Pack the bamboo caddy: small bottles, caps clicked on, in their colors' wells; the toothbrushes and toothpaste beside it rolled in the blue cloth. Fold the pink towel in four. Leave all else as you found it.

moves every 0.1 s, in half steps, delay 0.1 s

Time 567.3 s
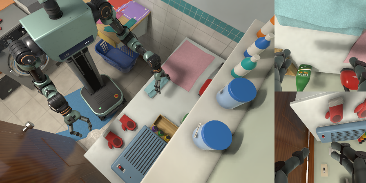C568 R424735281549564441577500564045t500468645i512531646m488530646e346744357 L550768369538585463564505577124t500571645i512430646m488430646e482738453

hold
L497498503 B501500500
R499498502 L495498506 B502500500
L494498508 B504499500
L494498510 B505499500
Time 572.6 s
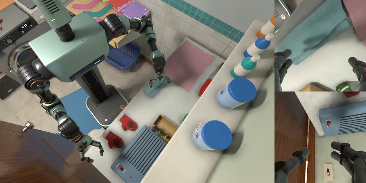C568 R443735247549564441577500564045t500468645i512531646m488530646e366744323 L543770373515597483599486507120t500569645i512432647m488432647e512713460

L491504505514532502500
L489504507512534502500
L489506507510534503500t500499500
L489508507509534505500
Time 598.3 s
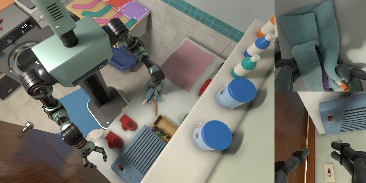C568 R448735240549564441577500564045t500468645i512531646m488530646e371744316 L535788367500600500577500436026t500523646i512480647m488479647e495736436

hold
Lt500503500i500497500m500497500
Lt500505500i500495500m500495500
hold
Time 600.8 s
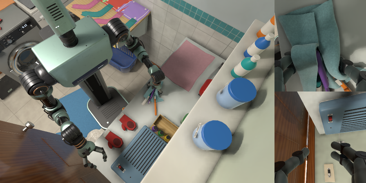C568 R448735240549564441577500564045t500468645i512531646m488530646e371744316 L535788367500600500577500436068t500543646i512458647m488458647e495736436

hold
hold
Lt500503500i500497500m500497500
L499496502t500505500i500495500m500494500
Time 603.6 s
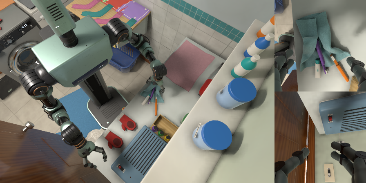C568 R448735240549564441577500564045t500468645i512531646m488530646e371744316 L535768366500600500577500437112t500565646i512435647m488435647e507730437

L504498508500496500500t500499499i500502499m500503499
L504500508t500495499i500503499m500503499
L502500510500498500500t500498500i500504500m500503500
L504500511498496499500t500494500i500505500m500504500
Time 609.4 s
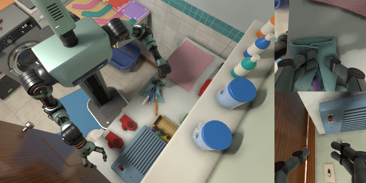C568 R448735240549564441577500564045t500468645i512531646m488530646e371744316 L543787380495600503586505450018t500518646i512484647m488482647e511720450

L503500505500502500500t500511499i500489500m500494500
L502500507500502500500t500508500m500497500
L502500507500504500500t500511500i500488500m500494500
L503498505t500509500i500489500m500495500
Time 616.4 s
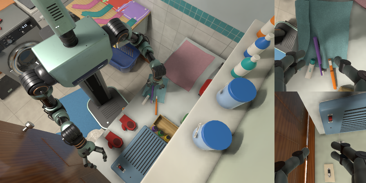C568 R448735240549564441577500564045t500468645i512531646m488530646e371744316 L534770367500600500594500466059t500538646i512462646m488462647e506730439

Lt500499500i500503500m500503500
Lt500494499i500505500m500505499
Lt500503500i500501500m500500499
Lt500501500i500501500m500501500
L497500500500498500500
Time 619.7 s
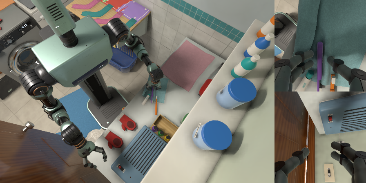C568 R448735240549564441577500564045t500468645i512531646m488530646e371744316 L532785369500600500599500484028t500523645i512478647m488479646e495735439

L499510502
L499510502
hold
hold
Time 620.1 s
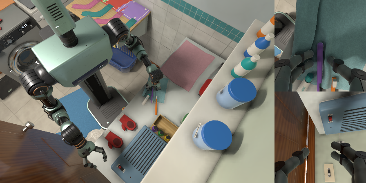C568 R448735240549564441577500564045t500468645i512531646m488530646e371744316 L532788369500600500599500484028t500523645i512478647m488478646e494736438

hold
L499500502t500496500i500505500m500504500
hold
Lt500496500i500505500
Lt500499500i500501500m500500501
Lt500496499i500503499m500503500
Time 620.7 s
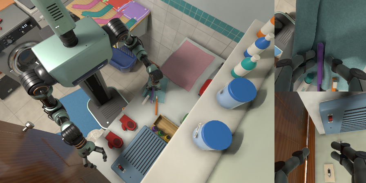C568 R448735240549564441577500564045t500468645i512531646m488530646e371744316 L532788369500600500599500484021t500520645i512482647m488482646e493736438

Lt500493498i500506498m500505499
Lt500491497i500507498m500507498
Li500506498m500506498
Lt500495499i500505499
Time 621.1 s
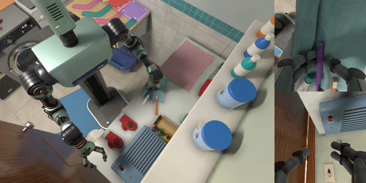C568 R448735240549564441577500564045t500468645i512531646m488530646e371744316 L532788369500600500599500484012t500515644i512486646m488485646e493736438

Lt500496499m500504499
hold
Lt500495499i500505499m500504499
Lm500504499
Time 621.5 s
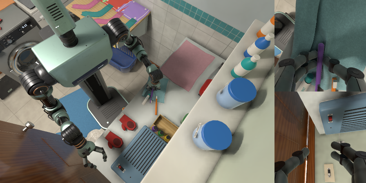C568 R448735240549564441577500564045t500468645i512531646m488530646e371744316 L532788369500600500599500484009t500513644i512487646m488487646e493736438

hold
Lt500494498i500505498m500505498
L499496502i500506498
L499492502
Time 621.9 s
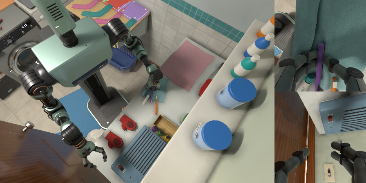C568 R448735240549564441577500564045t500468645i512531646m488530646e371744316 L532788369500600500599500484008t500513644i512488646m488487646e493736438

L499490502
L500488503m500505499
L501488506
L499488507
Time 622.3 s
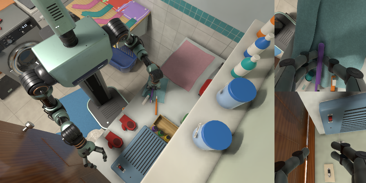C568 R448735240549564441577500564045t500468645i512531646m488530646e371744316 L532786369500600500599500484008t500513644i512488646m488487646e495735439

L501490508
L502492510500502500500
L501494511
L501494511500504500500
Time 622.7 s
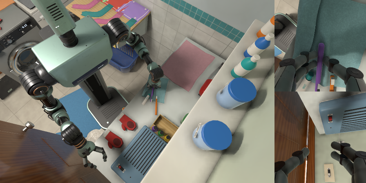C568 R448735240549564441577500564045t500468645i512531646m488530646e371744316 L532784371500600500599500484008t500513644i512488646m488487646e497733441

L501494511
L501496511498502499500
L500496513498502499500
L500496513500504500500
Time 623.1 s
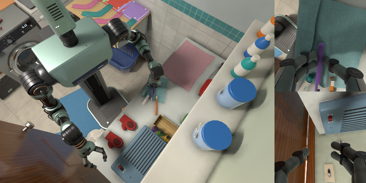C568 R448735240549564441577500564045t500468645i512531646m488530646e371744316 L533784373500600500598500482008t500513644i512488646m488487646e500729445

L501496511
L501498511500502500500
L501498511500502500500
L501498511500502500500
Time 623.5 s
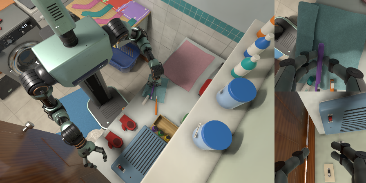C568 R449735240549564441577500564045t500468645i512531646m488530646e371744316 L534783375500600500598500480008t500513644i512488646m488487646e503726449

L501498514500502500500
L500498513500502500500
L501498511500502500500
L501500511500502500500
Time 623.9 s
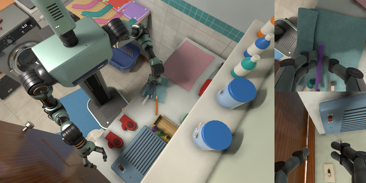C568 R449735240549564441577500564045t500468645i512531646m488530646e371744316 L534783378500600500598500478008t500513644i512488646m488487646e505722452

L503500513500504500500
L501500511
L501500511498502499500
L500502513
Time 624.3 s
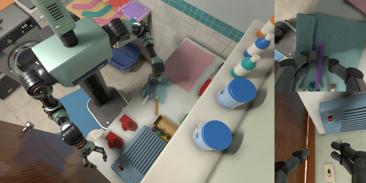C568 R449735240549564441577500564045t500468645i512531646m488530646e371744316 L535784380500600500597500476008t500513644i512488646m488487646e508718454

L500500513500502500500
L501500511
L502502510500504500500
L501504511
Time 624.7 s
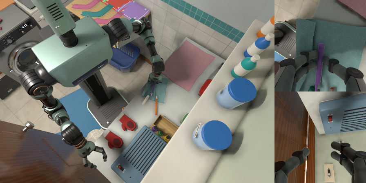C568 R449735240549564441577500564045t500468645i512531646m488530646e371744316 L535784383500600500597500475008t500513644i512488646m488487646e511714457

L501504511500504500500
L499506507
L499508504
L499508502
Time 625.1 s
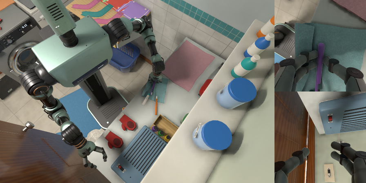C568 R449735240549564441577500564045t500468645i512531646m488530646e371744316 L536786384500600500596500472008t500513644i512488646m488487646e512711458

L497506500
L497504500
hold
hold
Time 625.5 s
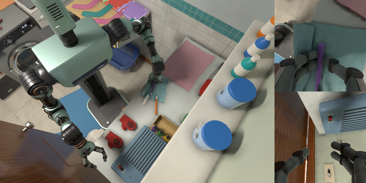C568 R449735240549564441577500564045t500468645i512531646m488530646e371744316 L536788384500600500596500473008t500513644i512488646m488487646e510713458

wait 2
Lt500498499i500502499m500502499
Lt500504500i500496500m500496500
Lt500507501i500493500m500494500
L500496500t500507501i500493500m500494500
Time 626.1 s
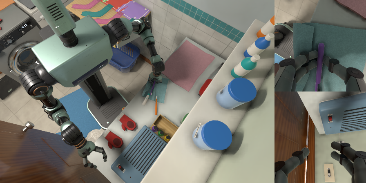C568 R449735240549564441577500564045t500468645i512531646m488530646e371744316 L536788384500600500596500472010t500514644i512487646m488486646e510713458

Li500495501
Li500498501
hold
hold
L498476499498502499500
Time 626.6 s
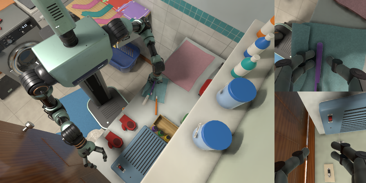C568 R449735240549564441577500564045t500468645i512531646m488530646e371744316 L536787384500600500596500472023t500520645i512481647m488481646e510713458

L500456497t500501500i500499500m500499500
L501452490501500498500
L501462477500496500500t500502500i500498500m500498500
L500470456500494500500
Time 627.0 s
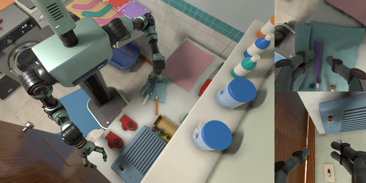C568 R449734240549564441577500564045t500468645i512531646m488530646e371744316 L537781383501600500596499472024t500521645i512480647m488480646e516706459

L499478439500492500500
L495482425500492500500t500502500i500498500m500498500
L495486418501492498500
L496490414501490498500t500502500i500498500m500498500
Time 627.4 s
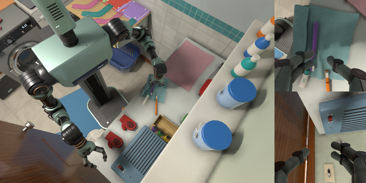C568 R449735240549564441577500564045t500468645i512531646m488530646e371744316 L537776371500600499597500477027t500523645i512479647m488478646e508726444

L497496417500490500500
L497500419500492500500t500501500i500498500m500498500
L498504421501492498500t500501500
L499508423501492498500t500501500
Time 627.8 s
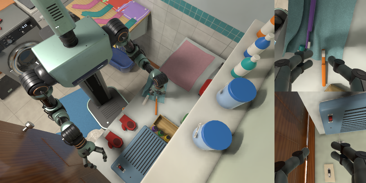C568 R448735240549564441577500564045t500468645i512531646m488530646e371744316 L536775352500600500599500484031t500525645i512477647m488477646e496742416

L499512432498492499500
L501512443498494499500t500501500i500499500
L502510457498496499500
L500508472500496500500
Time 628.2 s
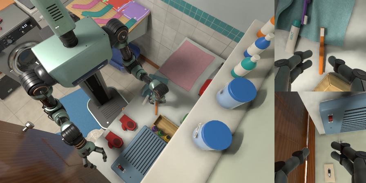C568 R448735240549564441577500564045t500468645i512531646m488530646e371744316 L537777337500600500599500489033t500525645i512476647m488475646e489744396

L500504487
hold
L499498502498500499500
hold
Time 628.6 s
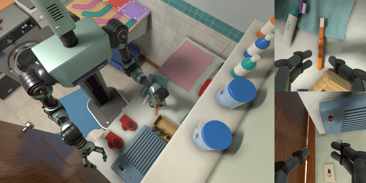C568 R448735240549564441577500564045t500468645i512531646m488530646e371744316 L537779333500600500600500491033t500526645i512475647m488475646e489743392

hold
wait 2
L500498503
hold
L499498504
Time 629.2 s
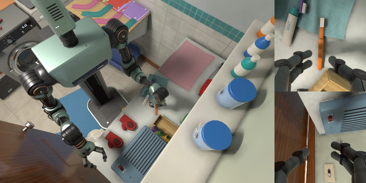C568 R448735240549564441577500564045t500468645i512531646m488530646e371744316 L537779333500600500600500491033t500526645i512475647m488475646e488744392

hold
hold
Li500501500
L502502501
L502508501
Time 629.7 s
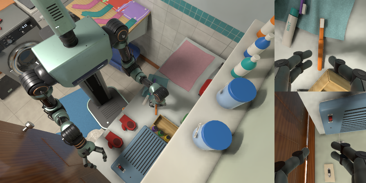C568 R448735240549564441577500564045t500468645i512531646m488530646e371744316 L537779333500600500600500491033t500526645i512475647m488475646e488744392

L499510502
L499510502t500499500m500501500
L499510502
L499510502
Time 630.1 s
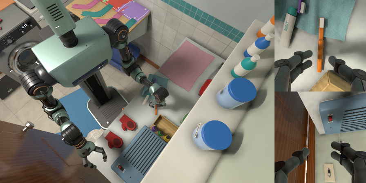C568 R448735240549564441577500564045t500468645i512531646m488530646e371744316 L537781333500600500600500491033t500526645i512476647m488475646e488744393

L499510502
L499510502t500499500i500502500
L499510502i500501500m500501500
L499510502
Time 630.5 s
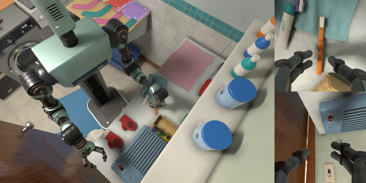C568 R448735240549564441577500564045t500468645i512531646m488530646e371744316 L537783333500600500600500491032t500525645i512476647m488476646e488744393

L500508500
L500508500i500501500
L500510500500500500500t500499500
L500510503
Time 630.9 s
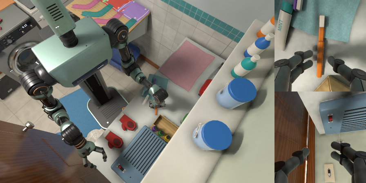C568 R448735240549564441577500564045t500468645i512531646m488530646e371744316 L537786333500600500600500491030t500524645i512477647m488477646e487744393

L500508503
L499508502m500501500
L499506502
L499504502
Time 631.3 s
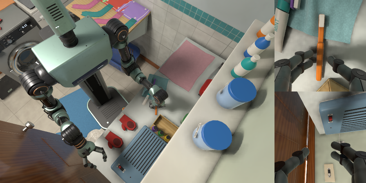C568 R448735240549564441577500564045t500468645i512531646m488530646e371744316 L537788333500600500600500491029t500523645i512478647m488477646e487744393

hold
hold
Lt500495500i500506500m500504500
hold
Lm500504500
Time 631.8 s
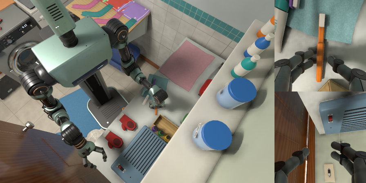C568 R448735240549564441577500564045t500468645i512531646m488530646e371744316 L537789333500600500600500491027t500523645i512478647m488478646e487744394

Lt500499500i500501499m500500501
Lt500496499i500503499m500502500
Lt500493498i500506498m500505499
Lt500492497i500507498m500507498
Lt500493498m500506498
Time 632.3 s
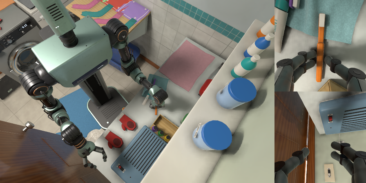C568 R448735240549564441577500564045t500468645i512531646m488530646e371744316 L537789333500600500600500491015t500516645i512485646m488483646e487744394

Li500505499m500505499
Lm500504499
Li500505499
Lt500494498i500506498
